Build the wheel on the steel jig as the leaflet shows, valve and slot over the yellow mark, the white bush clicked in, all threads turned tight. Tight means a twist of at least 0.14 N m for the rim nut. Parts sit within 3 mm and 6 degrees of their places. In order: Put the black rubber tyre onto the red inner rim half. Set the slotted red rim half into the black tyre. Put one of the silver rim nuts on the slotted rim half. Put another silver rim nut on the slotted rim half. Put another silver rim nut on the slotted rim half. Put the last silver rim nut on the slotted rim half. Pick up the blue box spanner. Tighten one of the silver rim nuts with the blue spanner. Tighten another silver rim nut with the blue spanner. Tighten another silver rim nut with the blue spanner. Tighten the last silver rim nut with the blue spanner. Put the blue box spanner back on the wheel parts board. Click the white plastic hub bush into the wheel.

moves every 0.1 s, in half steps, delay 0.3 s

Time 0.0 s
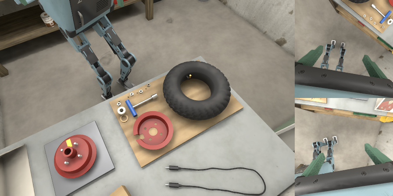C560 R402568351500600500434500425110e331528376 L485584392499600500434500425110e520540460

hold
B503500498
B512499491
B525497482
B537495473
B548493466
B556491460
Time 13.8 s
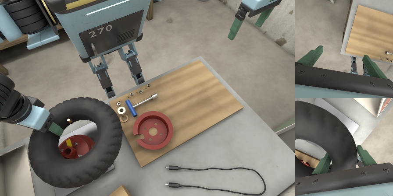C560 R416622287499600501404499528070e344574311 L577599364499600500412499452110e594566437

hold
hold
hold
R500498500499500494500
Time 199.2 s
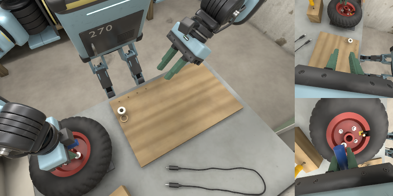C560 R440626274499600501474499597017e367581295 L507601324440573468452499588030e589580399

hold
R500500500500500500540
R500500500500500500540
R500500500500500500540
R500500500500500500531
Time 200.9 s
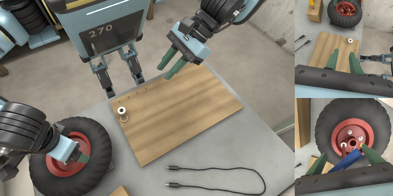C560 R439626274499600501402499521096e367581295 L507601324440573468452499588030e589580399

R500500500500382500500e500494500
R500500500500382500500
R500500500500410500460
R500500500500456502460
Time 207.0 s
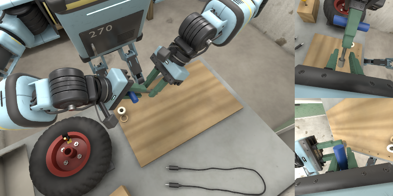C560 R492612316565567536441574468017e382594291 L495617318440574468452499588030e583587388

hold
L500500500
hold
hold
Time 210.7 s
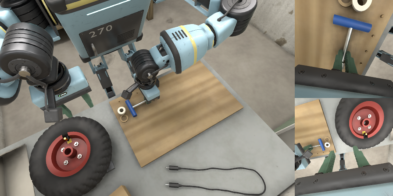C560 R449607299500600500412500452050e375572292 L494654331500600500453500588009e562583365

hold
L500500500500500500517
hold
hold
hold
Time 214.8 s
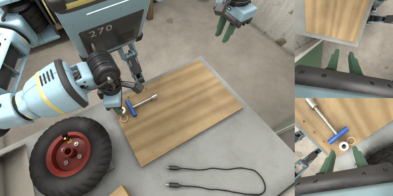C560 R469641317500600500507500400047e398592288 L561607367500600500453500588026e595569435

hold
R500498498
hold
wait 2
R500518500500500500497
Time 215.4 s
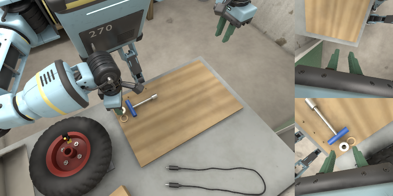C560 R469641317500600500506500400047e398592288 L561607367500600500453500588026e595569435

R500536500
R500536500
R500526500
R500520500
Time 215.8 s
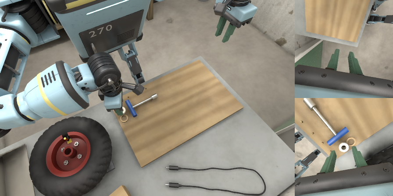C560 R469645317500600500506500400044e398594288 L561607367500600500453500588026e595569435

R500518500
R500512500
hold
hold
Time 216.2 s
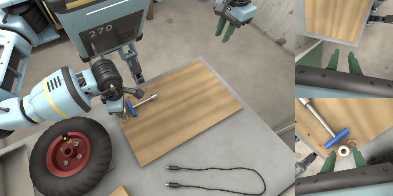C560 R469649317500600500507500400044e398596289 L561607367500600500453500588026e595569435

R500500500500500500460
R500500500500500500460
R500500500500500500463
hold
hold
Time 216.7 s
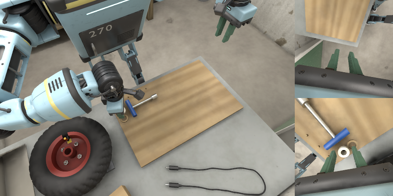C560 R469650317500600500507500400031e397597289 L561607367500600500453500588026e595569435

hold
R500456500e503470494
R498412498e507446493
R496396498e501442492
R493406493e497450496 Le500494502
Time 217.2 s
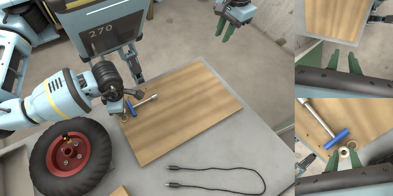C560 R469647317500600500506500400029e398595289 L561607367500600500453500588026e595569435

R477430475500500498500
R459458455500500496500
R443482437501500494500
R434494428499500492500
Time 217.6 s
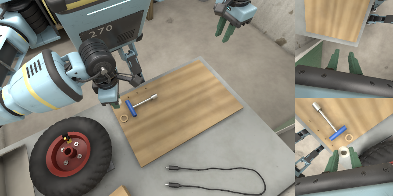C560 R467627315501600499506499400029e395584288 L561607367500600500453500588026e595568435

R431500423499500492500
R431500423499500494500
R431500423499500494500e415496536
R431500423499500492500e421494539
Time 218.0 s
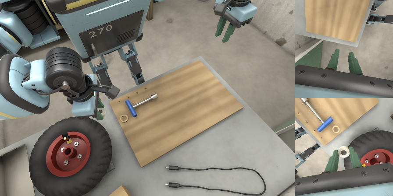C560 R454625300507600500507500400029e375584292 L561607367500600500453500588026e595568435

R431500423499500492500e433496538
R436502428499500494500
R456514448498502496500
R475526473
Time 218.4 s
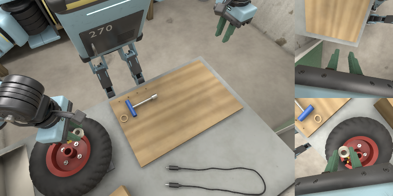C560 R439625284512599501507500400029e358584300 L561607367500600500453500588026e595568435

R491520489498500500500
hold
hold
hold
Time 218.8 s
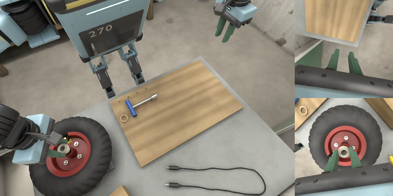C560 R432628276515599500506499400029e353585303 L561607367500600500453500588026e595568435

R502504502502500498500
R502510502502500496500
R500510500
R500506500500500498500
R498504500
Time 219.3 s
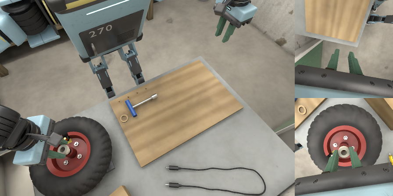C560 R432629276515599500506499400029e352585304 L561607367500600500453500588026e595568435

R496502500
R496502500
hold
R498502500500500504500
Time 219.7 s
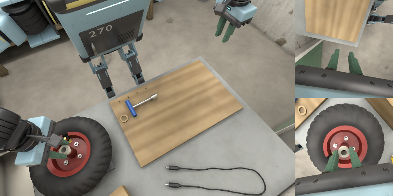C560 R432630276517599501506500400029e352585304 L561607367500600500453500588026e595568435

R500504500499500510500
R500504500500500514500
R502506500500500514500
R502504500498500514500
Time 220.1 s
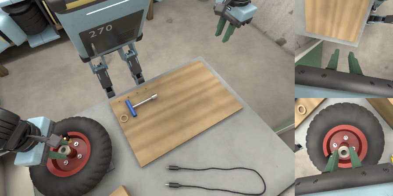C560 R432631276515599500506499400029e353585303 L561607367500600500453500588026e595568435

R502504500499500512500
hold
hold
hold
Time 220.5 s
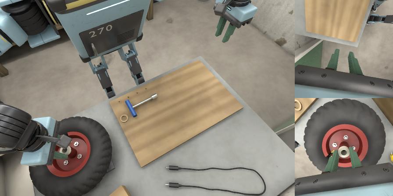C560 R432631276504600500507499400029e357586300 L561607367500600500453500588026e595568435

R500506500
R500514500
R500520500
R500520500
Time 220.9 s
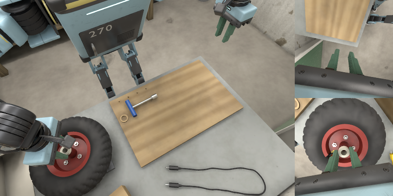C560 R432632276503600500506500400029e358586300 L561607367500600500453500588026e595568435

R500526500
R500532500
hold
hold
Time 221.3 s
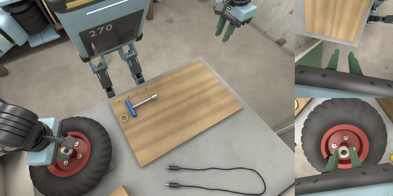C560 R432634276503600499506499400029e358587300 L561607367500600500453500588026e595568435

R498526502
hold
R498522500
R498510500
R498498500
R498494502
